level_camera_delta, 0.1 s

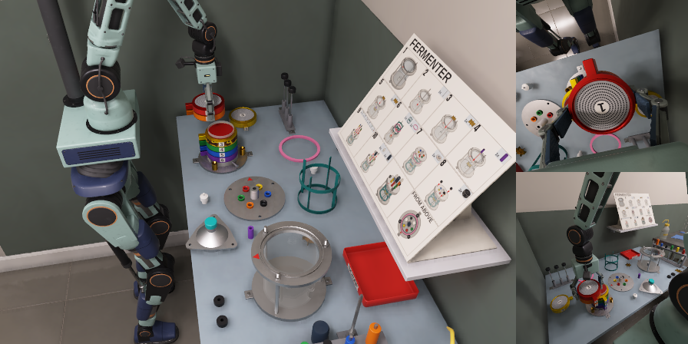R -171 892 1328, 0 100 -1, -18 1 98, 109. Base. Camera 1065, 0 67 75, 100 0 0

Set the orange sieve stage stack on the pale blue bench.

R469517542500500501491 B500500500
